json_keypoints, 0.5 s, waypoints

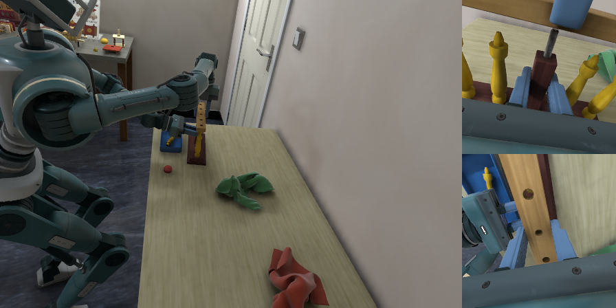R 546 -5 168, -1 -2 -100, 91 -41 0, 33. L 549 -5 81, 89 -41 -19, -42 -91 0, 23. Base. Camera 31 -950 696, 50 67 -54, 85 -49 17
{"right": {"points": [547.3, -2.5, 288.3, 521.6, 6.5, 168.4, 570.1, -15.6, 168.2]}, "left": {"points": [442.4, 44.5, 103.9, 540.2, -24.6, 81.2, 558.2, 14.0, 81.1]}, "base": [0.0, 0.0, 0.000]}

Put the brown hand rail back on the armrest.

{"right": {"points": [547.3, -3.3, 282.7, 536.9, -1.2, 162.8, 555.0, -9.5, 162.7]}, "left": {"points": [442.4, 44.6, 103.1, 545.0, -14.2, 80.2, 553.5, 4.1, 80.2]}, "base": [0.0, -0.1, 0.000]}
